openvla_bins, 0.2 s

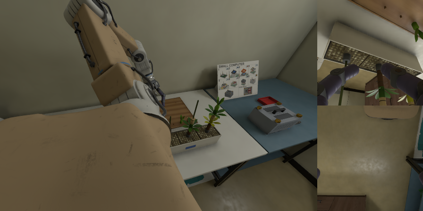R 381 354 59, 0 76 65, -23 -63 74, 126, tips 0 -74 146, 0 74 147. L 9 4 625, 38 87 31, 68 -49 55, 28, tips 0 22 146, 0 -22 147. Base. Head 77 40. Camera 615, 0 -76 -65

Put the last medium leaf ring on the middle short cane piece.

128 128 128 128 128 128 255 128 128 128 128 128 128 91 128 142 128 105 109 56 128 128 128 128 128 127 128 128 128 128 128
